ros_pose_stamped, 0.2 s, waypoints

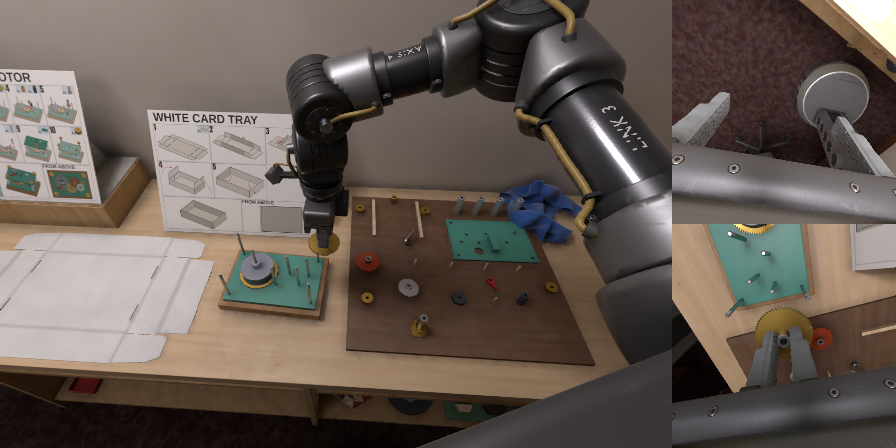R 511 -116 169, -1 0 -100, 92 -39 -1, 14. L 296 458 312, 0 0 -100, 0 -100 0, 110. Base. Head -17 48. Camera 126 -23 651, 64 -19 -75, -29 -96 0
right_pose: {position: {x: 0.5107, y: -0.1157, z: 0.1691}, orientation: {x: -0.834, y: -0.552, z: 0.004, w: 0.002}}
right_gripper: {position: 0.0143}
left_pose: {position: {x: 0.2955, y: 0.4583, z: 0.3118}, orientation: {x: -1.000, y: 0.000, z: 0.000, w: 0.001}}
left_gripper: {position: 0.1100}
base: {forward: 0.0000, left: 0.0000, turn_left: 0.000}
head: {pan: -0.295, tilt: 0.842}

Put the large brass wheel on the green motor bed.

right_pose: {position: {x: 0.5156, y: -0.0512, z: 0.1719}, orientation: {x: -0.836, y: -0.549, z: -0.002, w: 0.001}}
right_gripper: {position: 0.0005}
left_pose: {position: {x: 0.2953, y: 0.4587, z: 0.3115}, orientation: {x: -1.000, y: 0.000, z: 0.000, w: 0.000}}
